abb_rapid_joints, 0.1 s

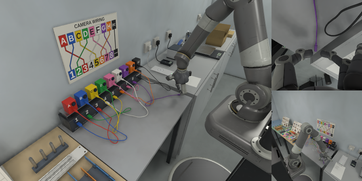R joints 6 23 -2 131 -29 30 36, 457 -98 893, 1 -17 -98, 85 -52 10, 21, tips 0 -23 158, 30 125 157, 0 21 160, -30 125 157. Torso joints 773. Base. Camera 1 726 1558, 59 -54 -60, -67 -75 1
MoveAbsJ [5.8,23.1,-1.6,130.7,-28.9,30.0,36.3], vmax, fine, tool0;
g_MoveTo 20.6;
Set_thumb [0.0,-23.1,157.8];
Set_index [30.3,124.8,156.8];
Set_middle [0.0,20.8,160.0];
Set_ring [-30.3,124.7,157.0];
Set_torso [773.5];
Set_base [0.0,0.0,0.0];

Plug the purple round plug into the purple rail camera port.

MoveAbsJ [4.9,25.4,-2.6,130.8,-29.1,27.3,38.8], vmax, fine, tool0;
g_MoveTo 20.3;
Set_thumb [0.0,-23.3,157.7];
Set_index [30.3,125.2,157.1];
Set_middle [0.0,21.0,160.2];
Set_ring [-30.3,124.6,157.3];
Set_base [0.1,0.0,0.0];
